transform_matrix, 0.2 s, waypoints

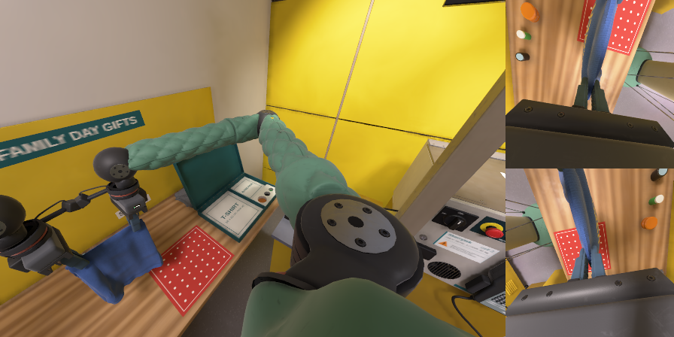R 591 -129 292, 0 17 -99, 100 0 0, 8. L 592 4 293, 0 -18 -98, -100 0 0, 8. Base. Head -55 35. Camera 115 -71 736, 46 -67 -58, -82 -57 1
right matrix: 0.003 1.000 -0.002 0.591 0.985 -0.002 0.172 -0.129 0.172 -0.003 -0.985 0.292; gripper: 0.008
left matrix: 0.001 -1.000 0.000 0.592 -0.984 -0.001 -0.176 0.004 0.176 0.000 -0.984 0.293; gripper: 0.008
base: 0.000 0.000 0.000
head: -0.961 0.612

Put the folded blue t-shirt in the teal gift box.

right matrix: 0.001 1.000 -0.002 0.591 0.985 -0.001 0.173 -0.130 0.173 -0.003 -0.985 0.292; gripper: 0.006
left matrix: 0.004 -1.000 0.000 0.592 -0.985 -0.004 -0.174 0.003 0.174 0.000 -0.985 0.293; gripper: 0.005
base: 0.000 -0.047 -0.001
